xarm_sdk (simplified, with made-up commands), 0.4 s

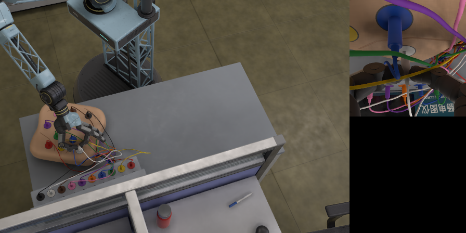R 613 442 113, 16 61 -78, -93 36 9, 5, tips 0 -17 159, 30 109 169, 0 11 160, -30 108 170. Base. Camera 952 1187 1811, -39 -28 -88, -67 74 6
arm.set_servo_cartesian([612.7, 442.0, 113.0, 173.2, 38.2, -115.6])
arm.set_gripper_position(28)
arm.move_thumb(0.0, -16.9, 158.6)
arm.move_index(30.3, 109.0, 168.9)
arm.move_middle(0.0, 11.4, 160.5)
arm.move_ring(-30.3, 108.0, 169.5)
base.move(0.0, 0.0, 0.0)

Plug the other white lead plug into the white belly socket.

arm.set_servo_cartesian([612.7, 441.5, 112.8, 172.9, 38.2, -115.8])
arm.set_gripper_position(0)
arm.move_thumb(0.0, -9.4, 154.6)
arm.move_index(30.3, 101.6, 173.7)
arm.move_middle(0.0, 0.9, 154.5)
arm.move_ring(-30.3, 97.7, 174.9)
